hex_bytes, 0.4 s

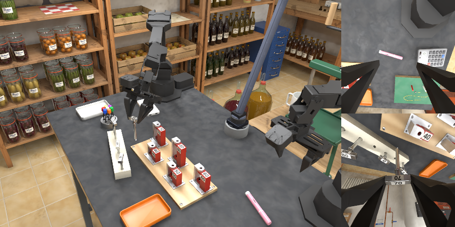R -124 552 805, -31 84 -44, 83 2 -56, 39. L 327 522 561, 0 100 1, 54 0 -84, 66. Camera 733, 0 55 84, 100 -1 0

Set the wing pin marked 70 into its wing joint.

A2E89C52D6567DC5518ED804803803800800800000
